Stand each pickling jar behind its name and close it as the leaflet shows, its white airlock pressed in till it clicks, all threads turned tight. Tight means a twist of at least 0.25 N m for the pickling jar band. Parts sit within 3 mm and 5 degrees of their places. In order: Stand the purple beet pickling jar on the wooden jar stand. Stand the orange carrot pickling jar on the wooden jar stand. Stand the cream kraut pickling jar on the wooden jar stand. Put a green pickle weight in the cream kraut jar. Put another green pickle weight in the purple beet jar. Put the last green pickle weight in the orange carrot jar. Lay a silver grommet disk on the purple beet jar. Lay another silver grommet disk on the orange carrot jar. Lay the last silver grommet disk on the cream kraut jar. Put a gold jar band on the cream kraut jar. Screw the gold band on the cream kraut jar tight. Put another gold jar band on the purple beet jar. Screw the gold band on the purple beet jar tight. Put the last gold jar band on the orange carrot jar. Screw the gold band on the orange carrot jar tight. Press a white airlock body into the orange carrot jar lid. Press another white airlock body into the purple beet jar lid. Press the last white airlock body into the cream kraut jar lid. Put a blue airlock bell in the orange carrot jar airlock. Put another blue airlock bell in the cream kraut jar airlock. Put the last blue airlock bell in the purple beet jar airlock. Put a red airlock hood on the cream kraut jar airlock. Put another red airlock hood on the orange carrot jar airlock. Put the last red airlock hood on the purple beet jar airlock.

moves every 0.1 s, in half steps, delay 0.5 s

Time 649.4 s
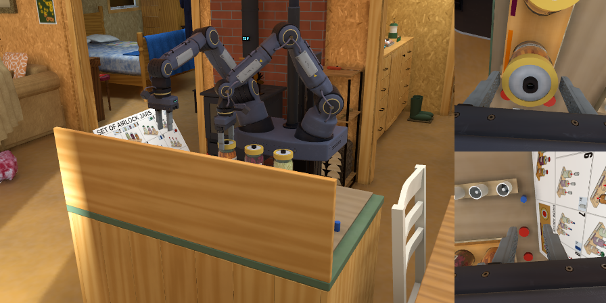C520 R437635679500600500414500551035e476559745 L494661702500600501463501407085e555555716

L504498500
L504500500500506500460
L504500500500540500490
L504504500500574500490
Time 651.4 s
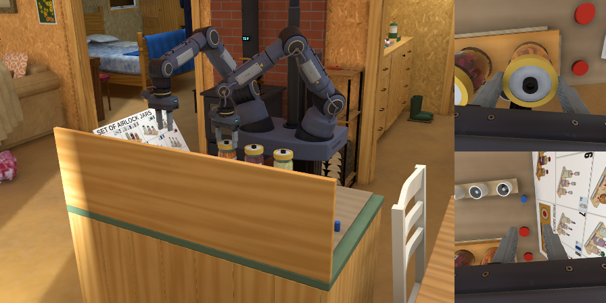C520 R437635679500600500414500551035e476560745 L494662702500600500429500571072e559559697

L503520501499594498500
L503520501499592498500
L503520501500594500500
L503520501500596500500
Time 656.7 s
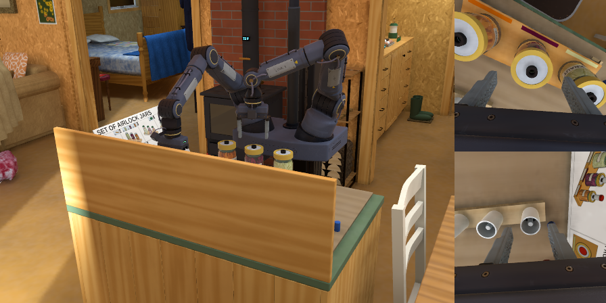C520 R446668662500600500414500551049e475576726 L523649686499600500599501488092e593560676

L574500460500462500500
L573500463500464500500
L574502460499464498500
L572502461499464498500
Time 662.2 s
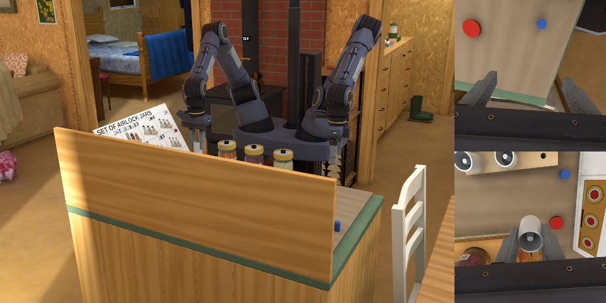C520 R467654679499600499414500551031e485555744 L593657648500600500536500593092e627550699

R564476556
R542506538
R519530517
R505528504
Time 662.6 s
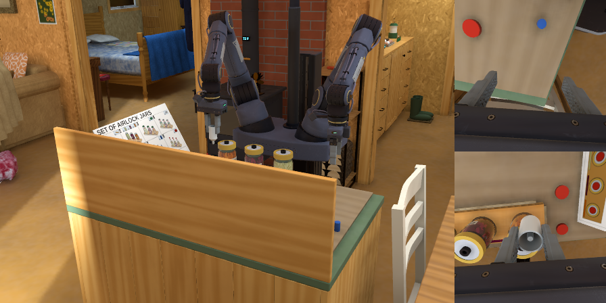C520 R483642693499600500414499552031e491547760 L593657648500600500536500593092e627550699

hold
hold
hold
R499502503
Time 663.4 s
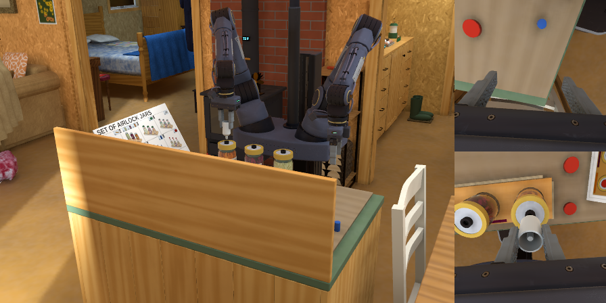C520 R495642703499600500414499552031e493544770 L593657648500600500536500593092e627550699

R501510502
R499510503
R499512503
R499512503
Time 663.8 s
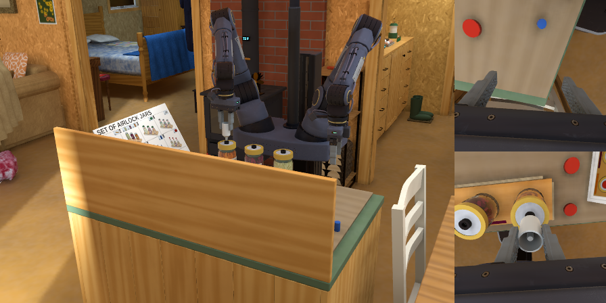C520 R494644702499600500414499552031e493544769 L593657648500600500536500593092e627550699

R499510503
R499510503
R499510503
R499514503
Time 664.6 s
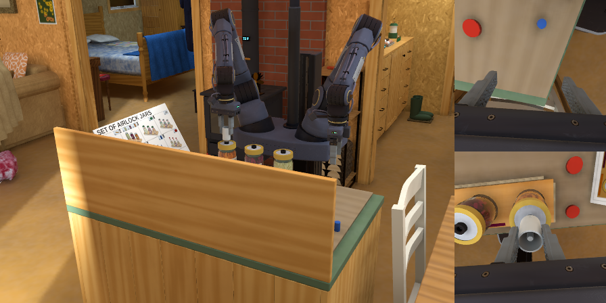C520 R494648702499600500414499552031e493544766 L593657648500600500536500593092e627550699

R501496502
hold
hold
hold
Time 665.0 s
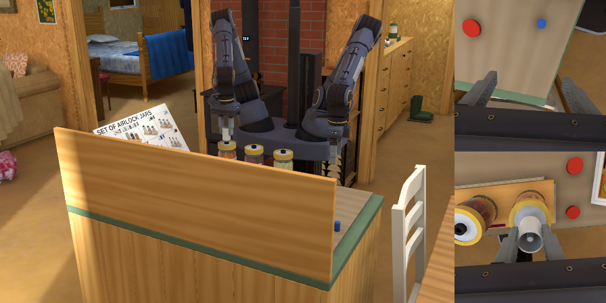C520 R494649702499600500414500552031e493544766 L593657648500600500536500593092e627550699

R501498502500500500519
hold
hold
hold
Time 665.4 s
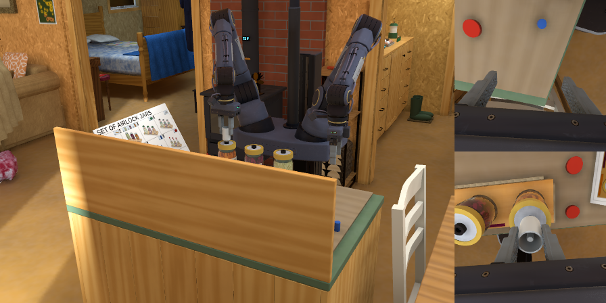C520 R494649702499600500414499552031e493544766 L593657648500600500536500593092e627550699

R499498503
hold
R499492503
R499472503
R496452498
R488444484
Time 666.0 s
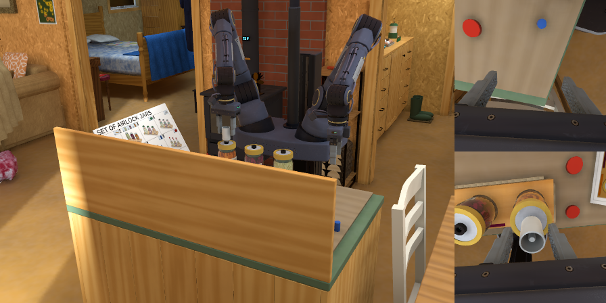C520 R494649702499600500414499552050e494544766 L593657648500600500536500593092e627550699

R476458466499500498500
R460496442
R449532428
R445550421
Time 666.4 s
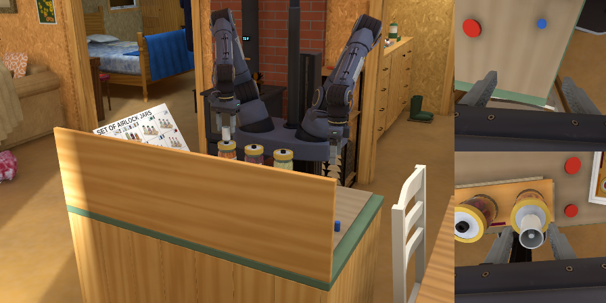C520 R494645702499600500414499552050e493544767 L593657648500600500536500593092e627550699

R446550422
R446550422
R444550422
R444550422
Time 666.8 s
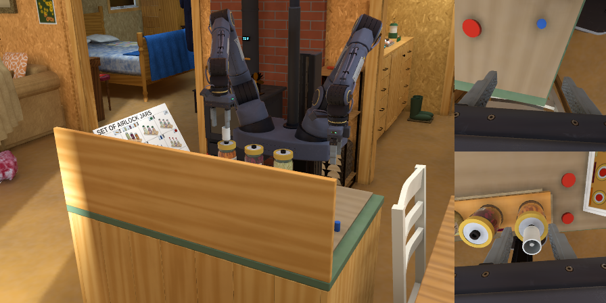C520 R488640693500600500414500552050e493545765 L593657648500600500536500593092e627550699

R446550422
R446552422
R450550429
R464546449
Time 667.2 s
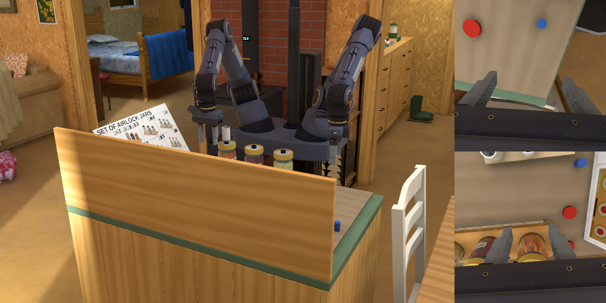C520 R478649678500600501414500552050e489553745 L593657648500600500536500593092e627550699

R479536471
R490522487497500499500
hold
hold
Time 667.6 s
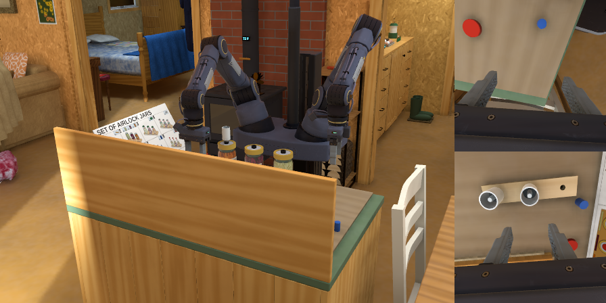C520 R466660661500600501414500552050e485567728 L593657648500600500536500593092e627550699

hold
R499520503
R499544503
R500554504
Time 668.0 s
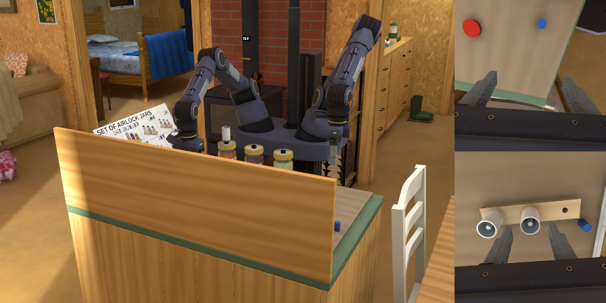C520 R461668653501600500414500551050e482577721 L593657648500600500536500593092e627550699

R502546503
R501528502499500503500
R499508503
hold
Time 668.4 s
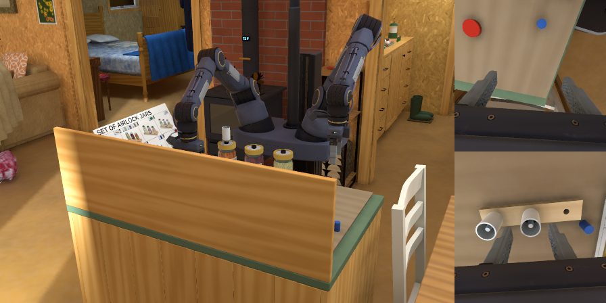C520 R461671653500600500414500551050e482577721 L593657648500600500536500593092e627550699

hold
R501498502500500500460
R501498502500500500460
R501498502500500500460
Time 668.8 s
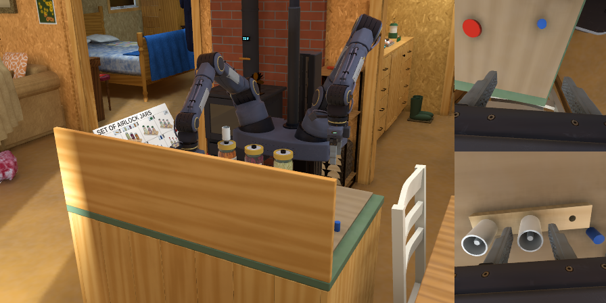C520 R461679653500600500414500551050e481581718 L593657648500600500536500593092e627550699

hold
R499500503499500498460
hold
R499496503
R499476503
R505452504
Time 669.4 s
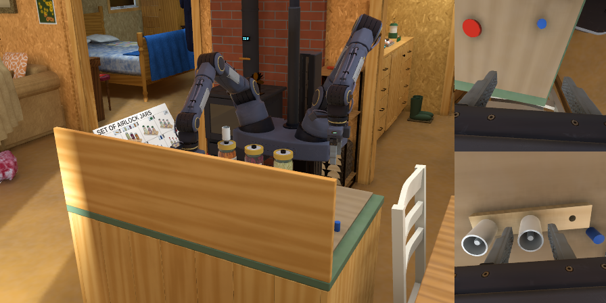C520 R461679653499600500414499551041e481581718 L593657648500600500536500593092e627550699

R522436515
R545436527
R566440538
R580444547
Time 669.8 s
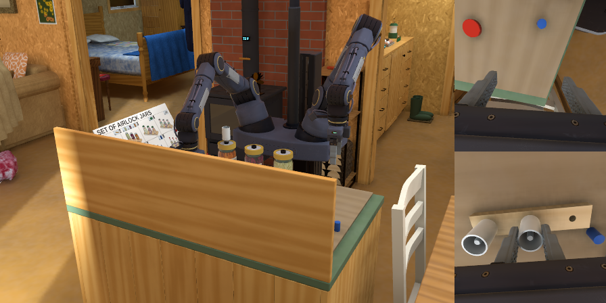C520 R461679653500600500414500551031e481581718 L593657648500600500536500593092e627550699

R584446551
R582448550
R583450549
R583450549
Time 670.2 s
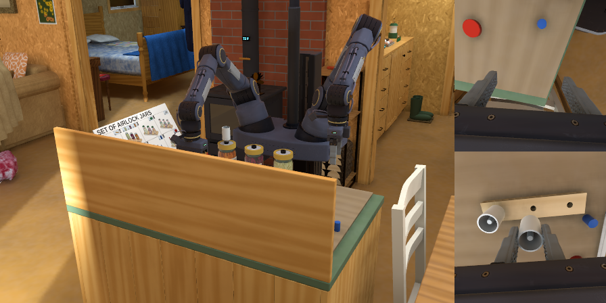C520 R464670655500600499414500552031e484573723 L593657648500600500536500593092e627550699

R584448551502500499500
R584448551
R584448551
R584450551
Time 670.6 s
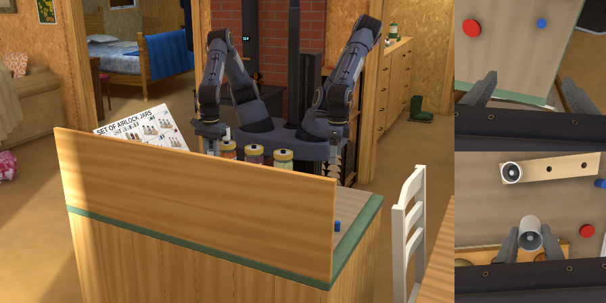C520 R483657665500600499414500551030e492559734 L593657648500600500536500593092e627550699

R584456551
R577472546
R553506532
R526532517
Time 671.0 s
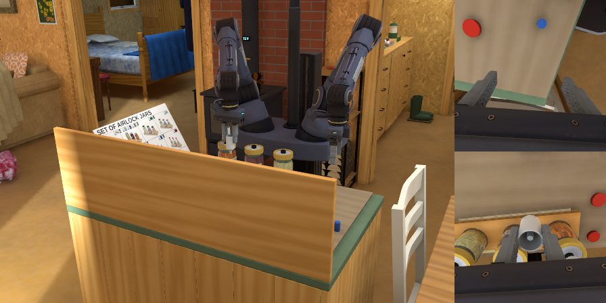C520 R500646675500600499414500552030e499551745 L593657648500600500536500593092e627550699

R506530506
hold
hold
hold
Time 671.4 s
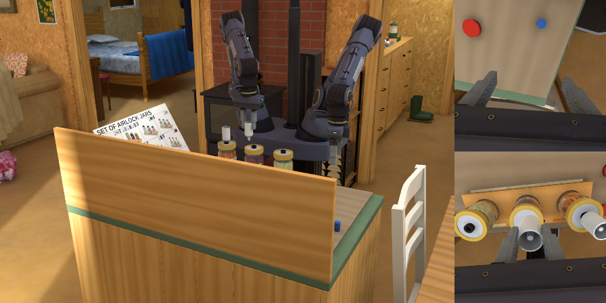C520 R518637685500600500414500552030e504545755 L593657648500600500536500593092e627550699

hold
hold
hold
hold
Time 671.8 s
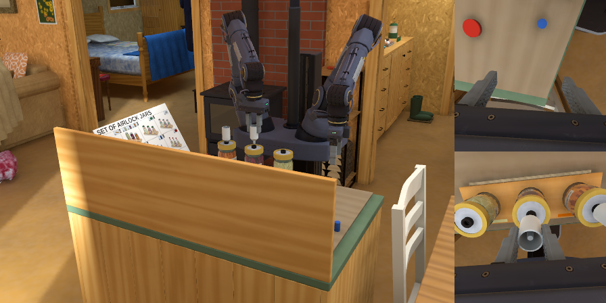C520 R521642687500600500414500552030e505546753 L593657647500600500536500593092e627550699

R498502504
R498506504
R498510504
R498510504
R499510503
R499510503
R499512503
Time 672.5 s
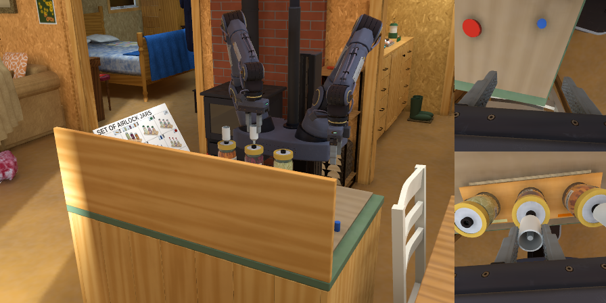C520 R521643687500600500414500552030e505546754 L593657648500600500536500593092e627550699

R499512503
R499510503
R499510503
R499510503
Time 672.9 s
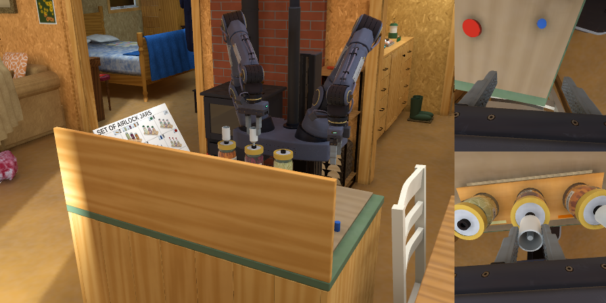C520 R521645687500600500414500551030e505546753 L593657648500600500536500593092e627550699

R499510503
R499516503
R499520503
R498498501
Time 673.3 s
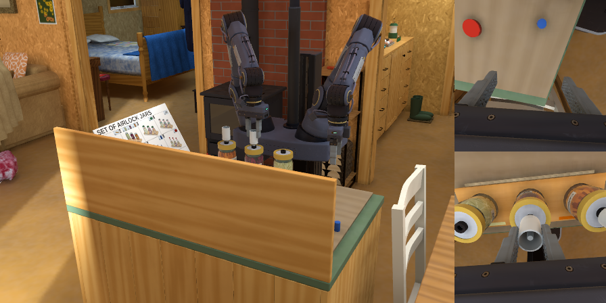C520 R521648687500600500414500552030e505546751 L593657648500600500536500593092e627550699

R499498503
hold
hold
hold
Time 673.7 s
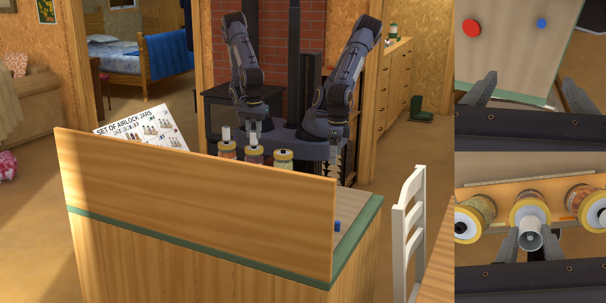C520 R521648687500600500414500552030e505547751 L593657648500600500536500593092e627550699

hold
R499498503500500500519
hold
hold
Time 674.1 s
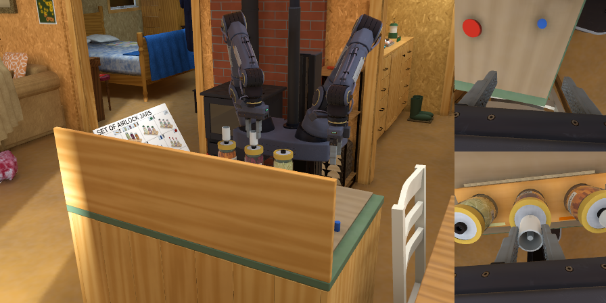C520 R521648687500600500414500552030e505547751 L593657647500600500536500593092e627550699

hold
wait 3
R499484503
R499460503
R491444496
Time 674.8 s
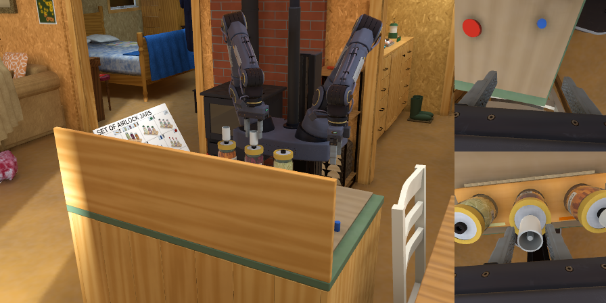C520 R521648687500600500414500552048e505547751 L593657648500600500536500593092e627550699

R479440484
R460468466
R442506448
R432532438
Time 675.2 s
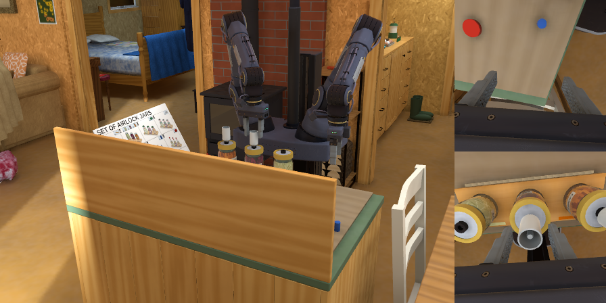C520 R521646687500600500414500552049e505546751 L593657647500600500536500593092e627550699

R429538437
R430538439
R430538439
R430536439
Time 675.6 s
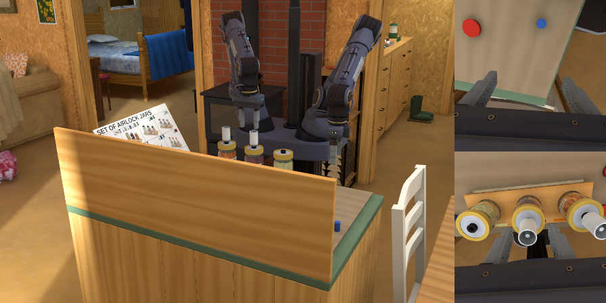C520 R517637683500600500414500551049e503546753 L593657648500600500536500593092e627550699

R429538437500500500500
R432538438
R433538439
R435546443
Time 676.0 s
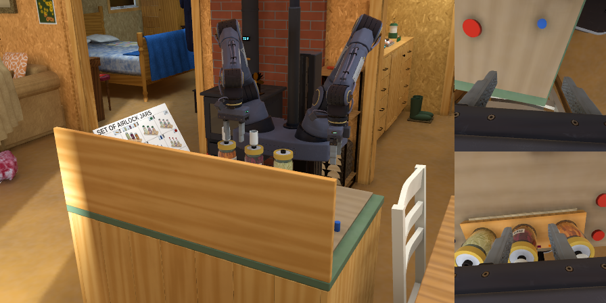C520 R500645667500600500414500551049e500553740 L593657648500600500536500593092e627550699

R444556451
R465558467
R483554487
R496534498
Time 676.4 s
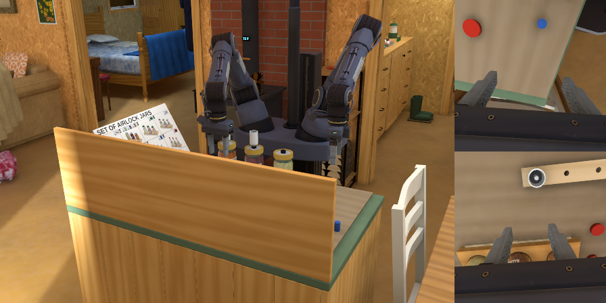C520 R486653653500600501414500551049e495564727 L593657647500600500536500593092e627550699

R499512503
hold
hold
R501522502
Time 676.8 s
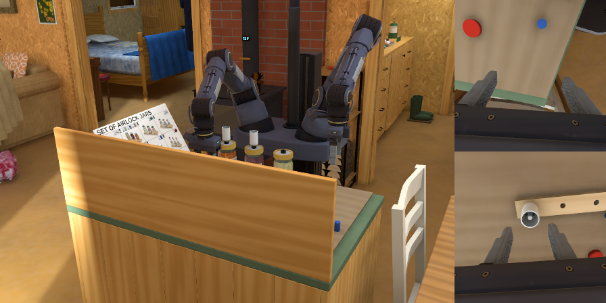C520 R476665644500600501414500551049e490578717 L593657647500600500536500593092e627550699

R501544502
R500556504
R498546504497502499500
R499526503
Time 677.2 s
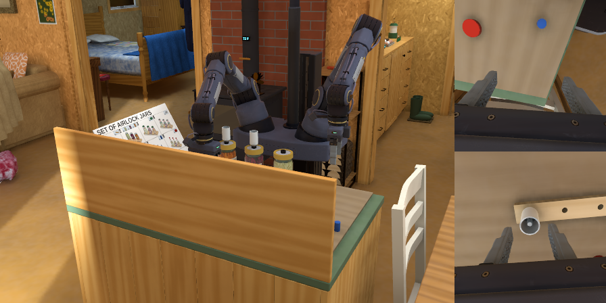C520 R476668644500600501414500551049e490580715 L593657648500600500536500593092e627550699

hold
hold
hold
R499498503500500500460
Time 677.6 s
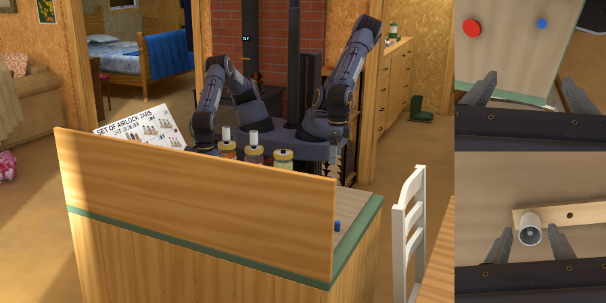C520 R476677644500600501414500551049e489583713 L593657647500600500536500593092e627550699

R499498503500500500460
R499500503500500500460
hold
R499498503500500500460
R499498503500500500466
R500494504
R500476504
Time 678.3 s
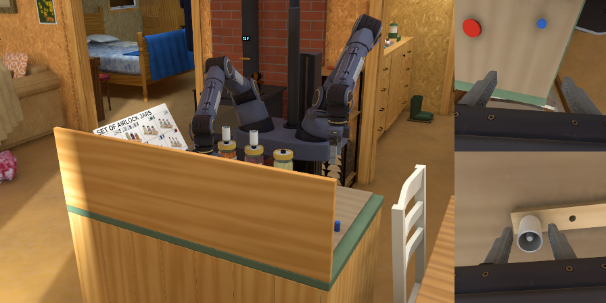C520 R476679644500600500415500552049e489585713 L593657648500600500536500593092e627550699

R505454504
R524440509
R546438520
R567442529
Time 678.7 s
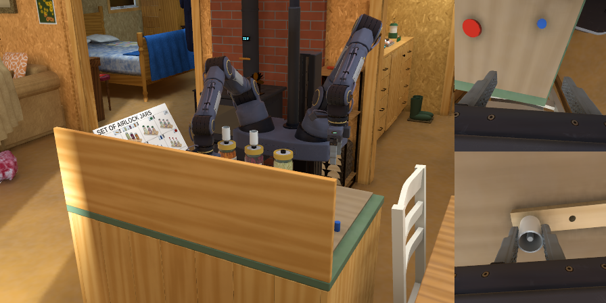C520 R476680644500600500415500552031e489585713 L593657648500600500536500593092e627550699

R582450534
R587456535
R587456535
R587454535
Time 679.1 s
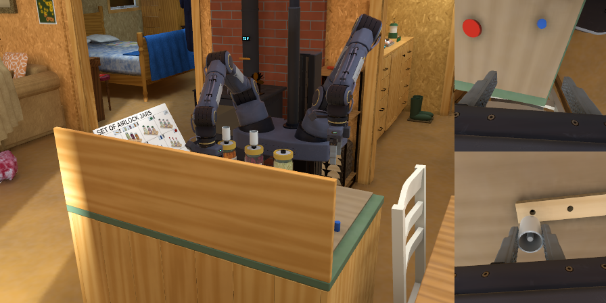C520 R479670645500600500415500552031e490580715 L593657648500600500536500593092e627550699

R587454535
R590454536
R587454535501498502500
R588454537
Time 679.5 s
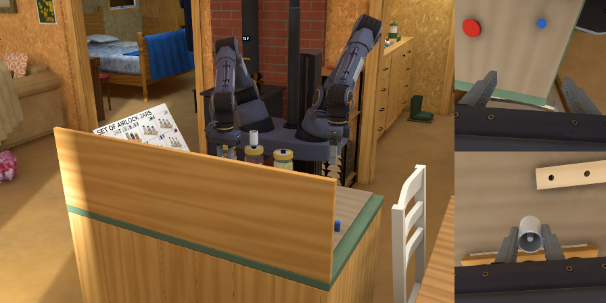C520 R496660652500600500415500552031e498568722 L593657648500600500536500593092e627550699

R587456535
R587456535
R588456537
R588464537
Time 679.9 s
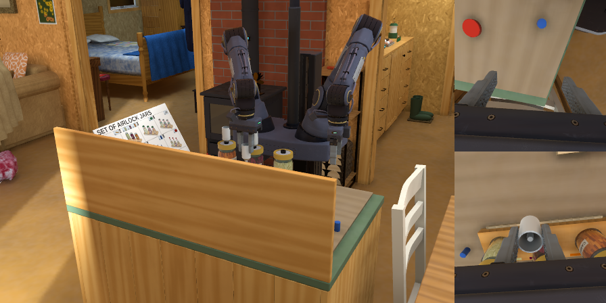C520 R515650659500600500415500552031e506560729 L593657648500600500536500593092e627550699

R582482534
R552510523
R523532512
R504528502
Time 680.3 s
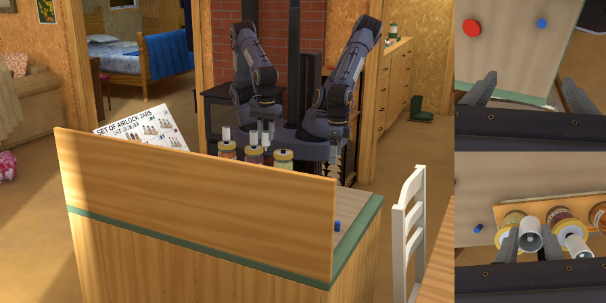C520 R534641666499600500414500551031e514554736 L593657648500600500536500593092e627550699

R499512503
hold
hold
hold
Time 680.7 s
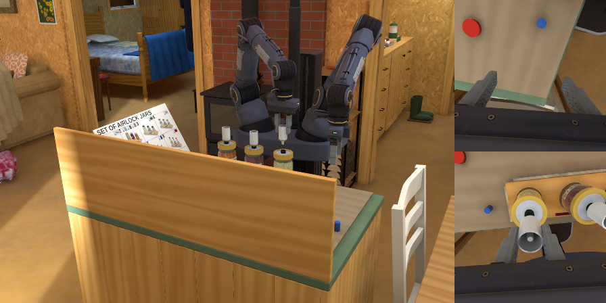C520 R548640671499600500414499552031e521552739 L593657648500600500536500593092e627550699

R499502503
R499508503
R498512504
R498512504
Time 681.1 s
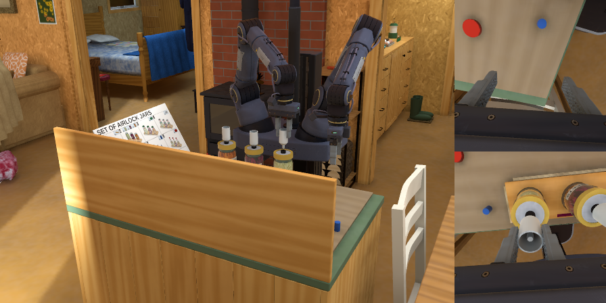C520 R548643671500600500414500552031e521553738 L593657648500600500536500593092e627550699

R499510503
R499510503
R499510503
R499510503
R499510503
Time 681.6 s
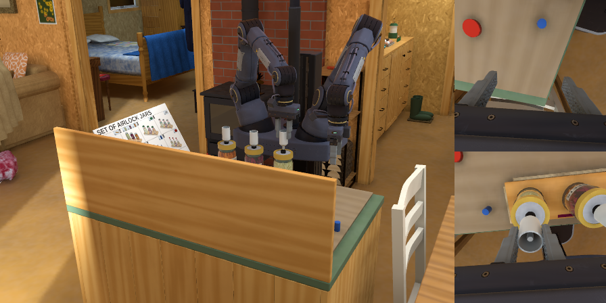C520 R548644671500600500414500551031e522553737 L593657648500600500536500593092e627550699

R499510503
R499510503
R499512503
R499516503
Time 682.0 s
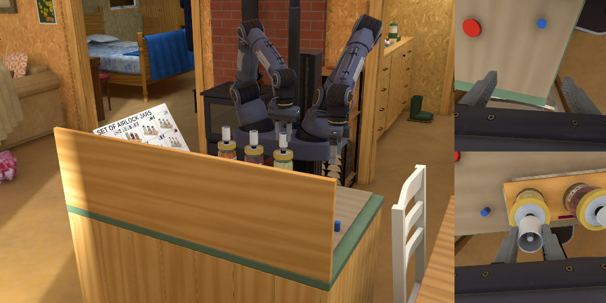C520 R548646671500600500414500551031e522554737 L593657648500600500536500593092e627550699

R498522504
R498522504
R499498503
hold
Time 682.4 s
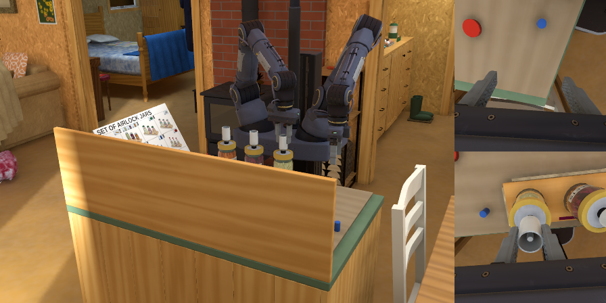C520 R548648671500600500414500551031e522554736 L593657648500600500536500593092e627550699

hold
hold
hold
hold
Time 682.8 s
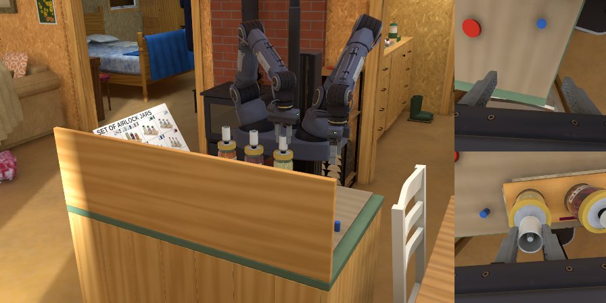C520 R548649671500600499414500552031e522554736 L593657648500600500536500593092e627550699

R499498503502500499519
hold
R500498504
R500498504500500500500
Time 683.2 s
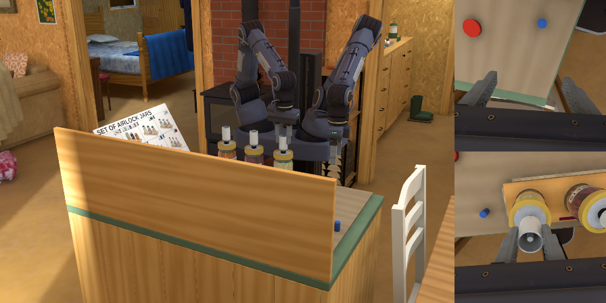C520 R548649671500600500414500552031e522554736 L593657647500600500536500593092e627550699

hold
hold
R499490503
R499470503
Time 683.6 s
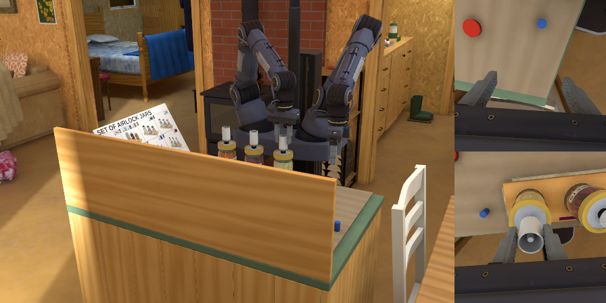C520 R548649671500600500414500552042e522554736 L593657647500600500536500593092e627550699

R498446504
R495422503500498500500
R477424504
R443456505500496500500
R412496507500494500500
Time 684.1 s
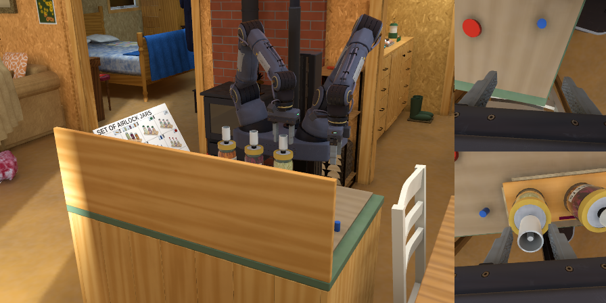C520 R548649671500600500414500552050e522554736 L593657648500600500536500593092e627550699

R400524506500492500500
R401538508500494500500
R401542508500494500500
R401544508500494500500
